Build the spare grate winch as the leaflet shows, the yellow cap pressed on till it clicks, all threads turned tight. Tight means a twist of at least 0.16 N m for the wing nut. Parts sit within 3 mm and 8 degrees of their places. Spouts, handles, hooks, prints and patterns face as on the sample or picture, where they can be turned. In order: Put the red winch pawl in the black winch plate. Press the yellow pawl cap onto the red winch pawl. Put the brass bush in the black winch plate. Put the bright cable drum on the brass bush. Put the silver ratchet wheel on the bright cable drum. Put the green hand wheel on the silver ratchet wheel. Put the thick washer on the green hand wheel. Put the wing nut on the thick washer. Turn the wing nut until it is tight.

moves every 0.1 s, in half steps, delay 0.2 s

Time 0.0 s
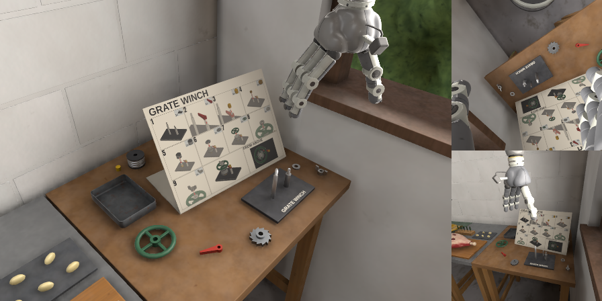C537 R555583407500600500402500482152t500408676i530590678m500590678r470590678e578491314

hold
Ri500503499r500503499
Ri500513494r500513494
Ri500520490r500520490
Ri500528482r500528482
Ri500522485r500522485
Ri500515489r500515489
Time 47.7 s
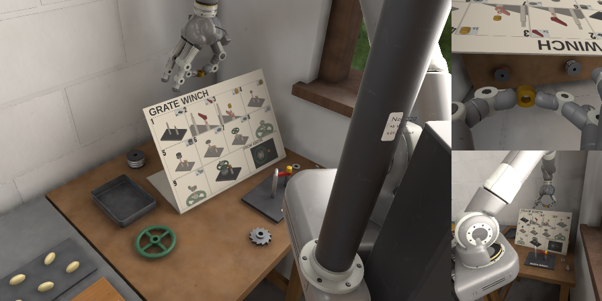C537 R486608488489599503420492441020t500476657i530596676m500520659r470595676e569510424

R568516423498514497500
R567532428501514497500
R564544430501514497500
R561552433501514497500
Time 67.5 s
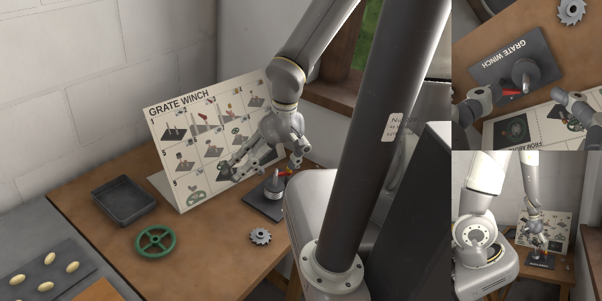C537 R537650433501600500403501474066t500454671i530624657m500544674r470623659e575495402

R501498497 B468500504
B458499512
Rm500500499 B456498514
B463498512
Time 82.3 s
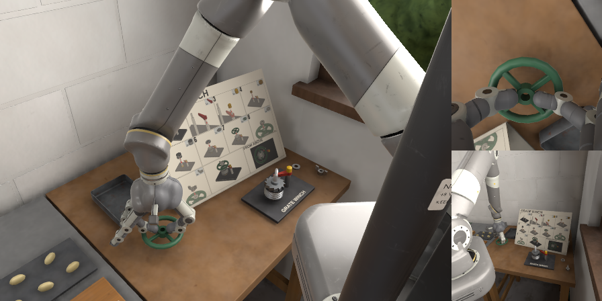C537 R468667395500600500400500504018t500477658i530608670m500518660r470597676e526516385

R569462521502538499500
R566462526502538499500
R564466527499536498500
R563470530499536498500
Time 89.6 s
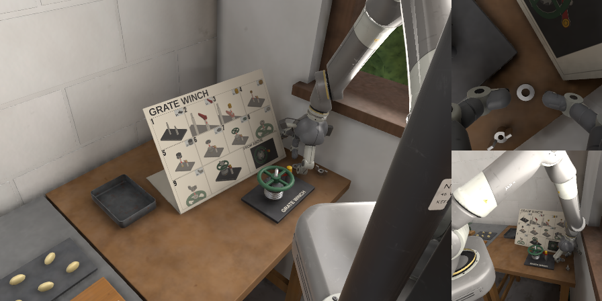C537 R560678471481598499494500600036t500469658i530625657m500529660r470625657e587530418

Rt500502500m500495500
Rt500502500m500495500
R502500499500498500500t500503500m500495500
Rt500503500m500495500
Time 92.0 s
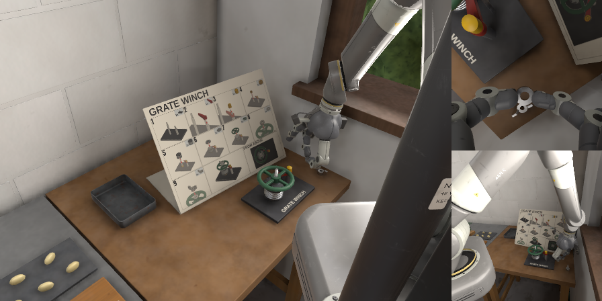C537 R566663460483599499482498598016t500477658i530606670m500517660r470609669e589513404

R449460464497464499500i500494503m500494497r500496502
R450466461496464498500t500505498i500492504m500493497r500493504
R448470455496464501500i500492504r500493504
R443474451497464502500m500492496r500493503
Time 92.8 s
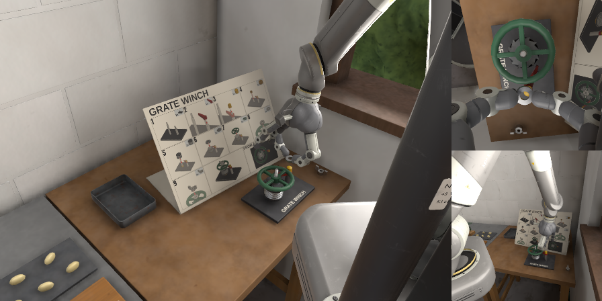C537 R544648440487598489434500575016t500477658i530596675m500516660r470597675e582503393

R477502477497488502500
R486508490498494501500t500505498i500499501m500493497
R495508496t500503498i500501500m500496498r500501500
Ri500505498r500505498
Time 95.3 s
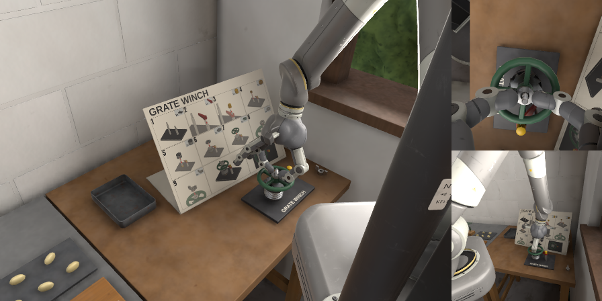C537 R537656433488598485423501564017t500476658i530607670m500517660r470607670e579507399

Ri500512492r500513491
Ri500511493r500514490
Ri500509493r500509493
R500498500t500498500i500507495m500503500r500506495
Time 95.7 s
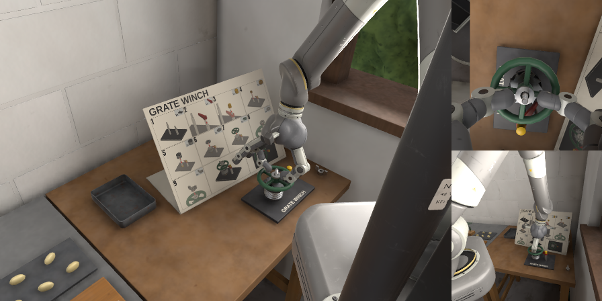C537 R537656433488598485423501564031t500472658i530616664m500526660r470616664e579507399

R500490500t500496500i500505496m500504500
R503480501
R509476506503496501500
R521480517506492501500
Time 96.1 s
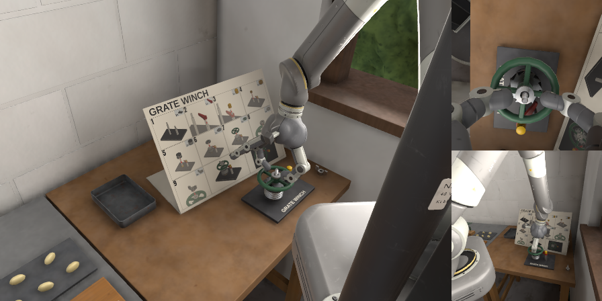C537 R537655433488598485423500564036t500469657i530624657m500529660r470624658e579506397

R538490532509486503500
R553502544512480504500
R563514551516476502500
R568522555517474500500
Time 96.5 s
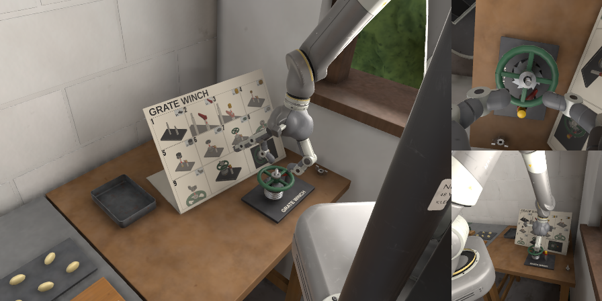C537 R543651439488599490418496557039t500468657i530625657m500530660r470624657e585505395

R570528554519472499500
R571534549519472499500
R570540547519472499500
R566544545521472498500
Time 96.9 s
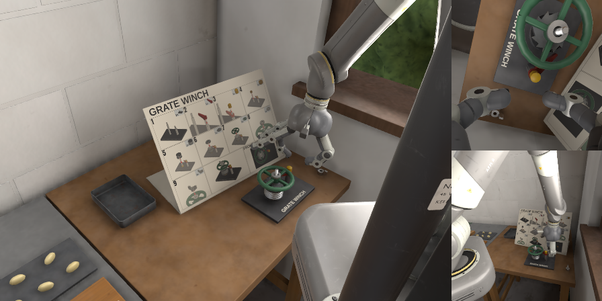C537 R558657451488599500408489538039t500468657i530625657m500530660r470624657e593509399

R561540541518476498500
R555534535515478497500
R543530529512484497500
R529530519511490498500
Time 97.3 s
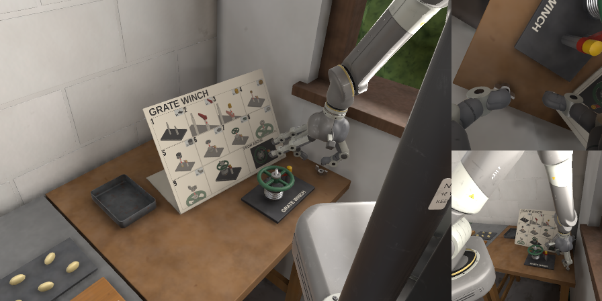C537 R573666460488599510402486517039t500468657i530625657m500530660r470624657e602516403

R516526509506494498500
R505518504
R501508502
hold
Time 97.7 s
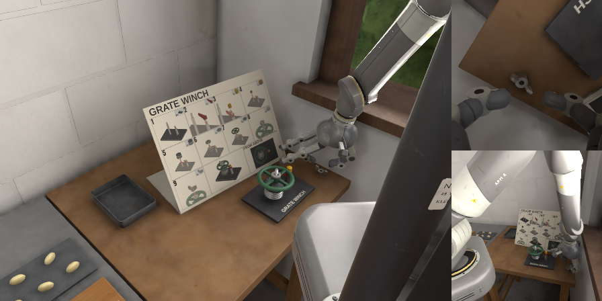C537 R578672464488598515401487508039t500468657i530625657m500530660r470624657e604520406

hold
R500520500t500507501m500496500
R502540499m500495500
R500538500m500495500
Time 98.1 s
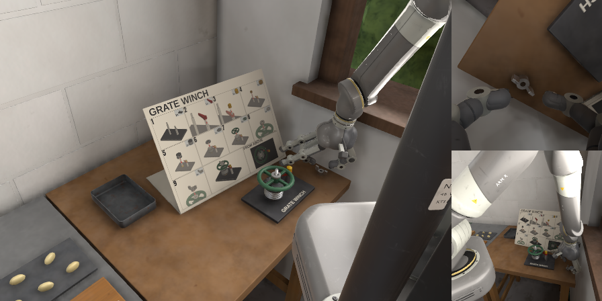C537 R578673464488598515401487508039t500468657i530625657m500530660r470624657e604521407

R502524499t500504500m500495500
R499510498m500495500
Rm500495500
Rt500502500m500495500
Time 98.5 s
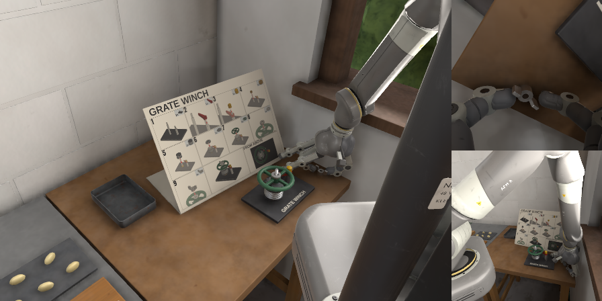C537 R579680464489598515401487508026t500475658i530625657m500524660r470624657e603524411

Rt500502500m500495500
Rt500503501m500495500
Rt500503501m500495500
Rt500499500m500499499
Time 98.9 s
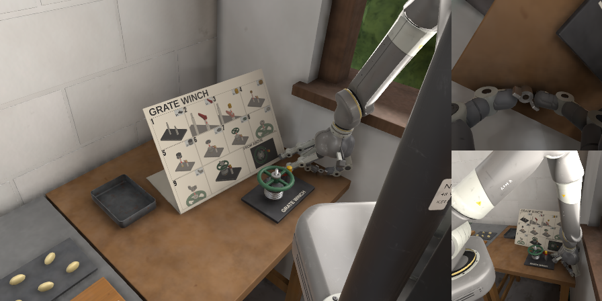C537 R579680464489598515401487508019t500477657i530625657m500519660r470624657e603524411

Rt500503498i500498501m500491495r500497502
Rt500509495i500495504m500483490r500493506
Rt500513493i500492506m500478486r500492506
Ri500492506m500480488r500492506
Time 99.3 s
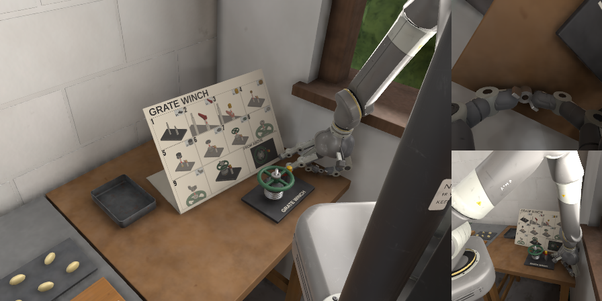C537 R578680464489598515401487508015t500478657i530622659m500516659r470621660e603525411

Rt500515493i500492506m500479488r500492506
Ri500492506r500492505
Rr500492505
Ri500492505r500492505
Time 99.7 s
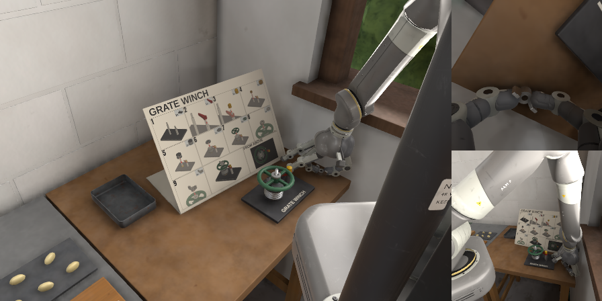C537 R578680464488598515401487508013t500478657i530617663m500515659r470612667e603525411

R502500499i500492505r500492505
R502488499i500492505r500492505
R500474500501502497500i500492505r500491504
R495464496499506498500i500492505r500493503
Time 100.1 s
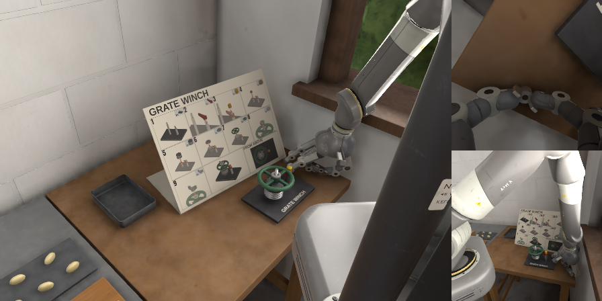C537 R579679464488598515401486509013t500479657i530612666m500515659r470602673e604524410

R487460492499512498500i500492505r500495502
R479466483497522499500i500492504
R469472475494530499500i500492504
R465474473494536499500t500514492i500493504
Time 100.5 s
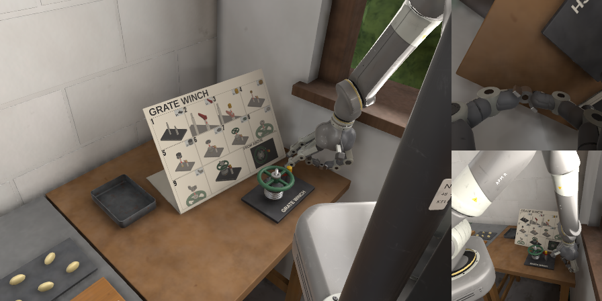C537 R576671462490598515403487519013t500479657i530602672m500515659r470595676e599517405

R467472472496536498500
R468470474495536496500
R469468475493538497500
R469468475494538499500
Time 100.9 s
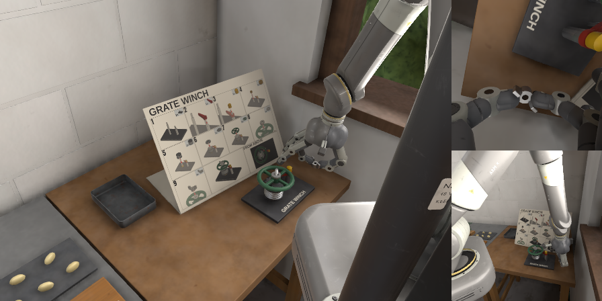C537 R569665456495599514411490545013t500479657i530596676m500515659r470595676e585510401

R469470475496536498500
R468472474498536497500
R465472473498536497500
R465472473498536497500
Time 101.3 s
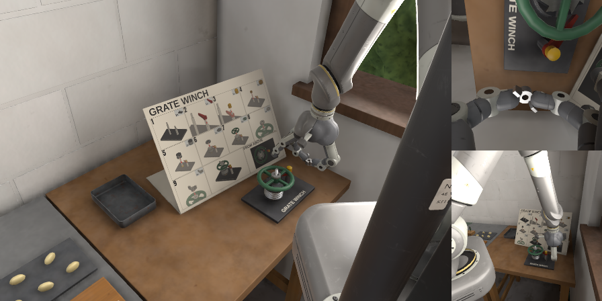C537 R562658450500599512428492569013t500479657i530595676m500515659r470595676e574504394

R466474475499536498500
R464476476499536498500
R462478475498538497500
R461482474499538496500
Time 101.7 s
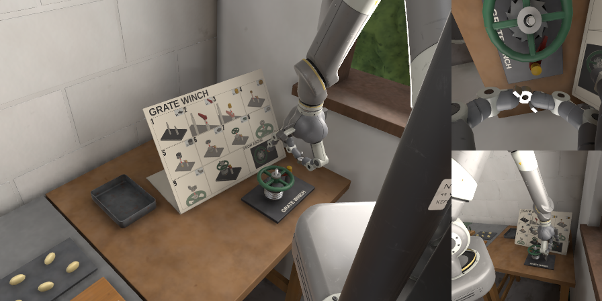C537 R554652445505599510451493587013t500479657i530595676m500515659r470595676e564500386

R459484475502536496500
R461484474501536497500
R461486474501536497500
R463488477502532496500t500514491i500499500m500479489
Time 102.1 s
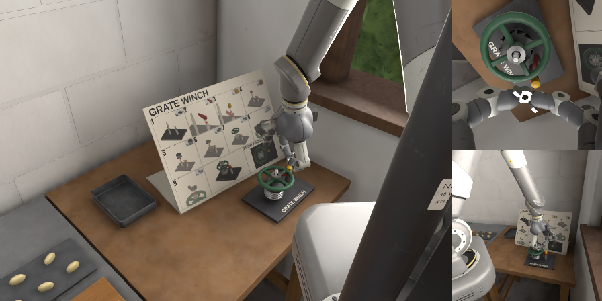C537 R545648439510599508478494597013t500479657i530595676m500515659r470595676e556498380

R468492481502528496500
R478500486501520497500
R490506492499510498500
R496506498500504500500
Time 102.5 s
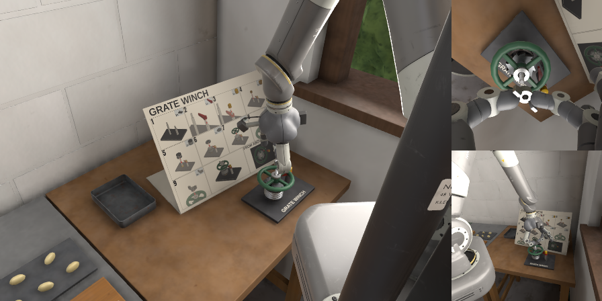C537 R538647434514599507499493600013t500479657i530594676m500515660r470595676e550498376

hold
hold
hold
R501502502501494502500
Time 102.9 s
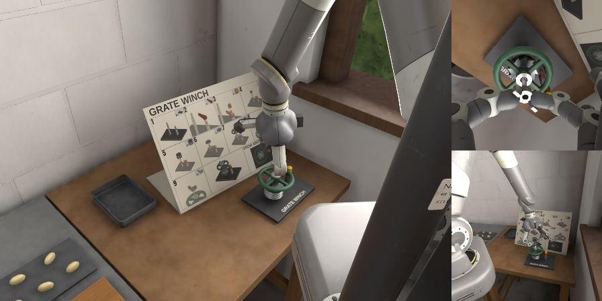C537 R538647434514599507501493600013t500479657i530594676m500515660r470595676e549498376

R500506500502490503500
R502508499503488505500
R502512499504486507500
R502518499502490506500
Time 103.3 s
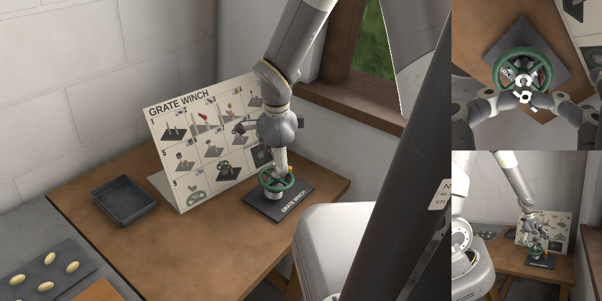C537 R538649434512599509495491599013t500479657i530594676m500515660r470595676e550498376

R502520499
R500520500
R500516500500502500500
R500508500500516500500
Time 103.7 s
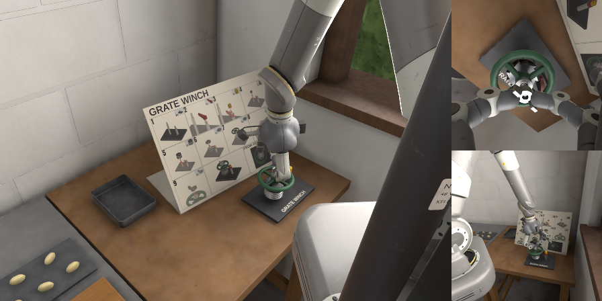C537 R538653434509599510490491599013t500479657i530594676m500515660r470595676e550500379

R503502501500530500500
R503502501500536500500
R503502501502538499500
R503502501502536499500
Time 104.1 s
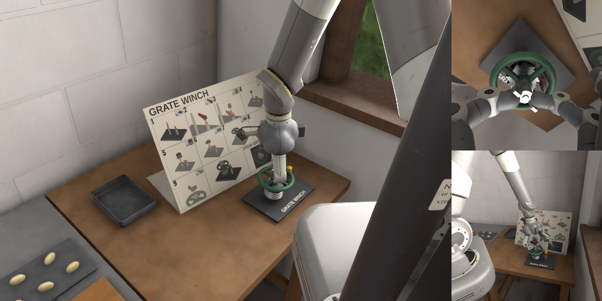C537 R538653434510599508509491599013t500479657i530594676m500515660r470595676e547500380

R503502501500536500500
R503502501500538500500
R503502501500538500500
R503502501500538500500
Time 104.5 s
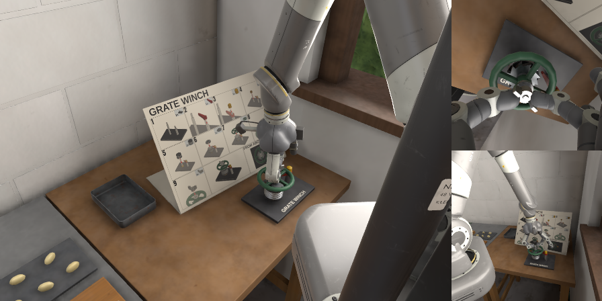C537 R538653434513599505536490593013t500479657i530594676m500515660r470595676e544502379

R502502499500534500500
R502502499502520499500
R503502501502508499500
hold
